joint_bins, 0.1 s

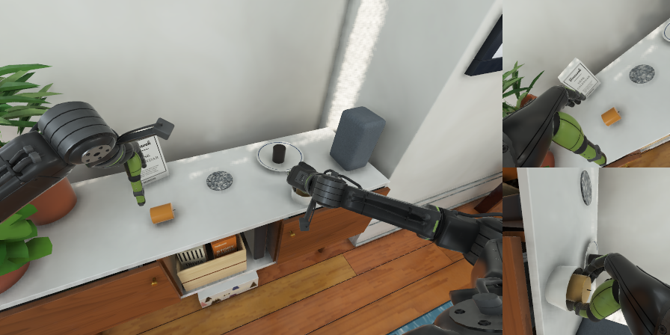R joints 28 62 -46 113 11 -59 12, 519 -370 60, 35 -60 -72, 86 51 0, 42, tips 15 17 124, 23 75 125, 6 73 125, -10 43 56, -22 42 51. L joints 78 28 -65 107 49 -99 66, 525 80 230, 0 0 -100, -100 0 0, 96, tips 15 12 123, 21 -106 124, 4 -106 125, -13 -107 122, -28 -104 102. Torso joints 134. Camera 111 -30 593, 69 -26 -68, -35 -94 0

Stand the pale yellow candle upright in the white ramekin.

128 128 128 128 128 128 128 79 127 122 129 128 132 129 128 131 129 128 128 128 128 128 128 128 128 128 128 128 128 128 255 128 128 128 128 128 128 128 128 128 128 128 128 128 128 128 128
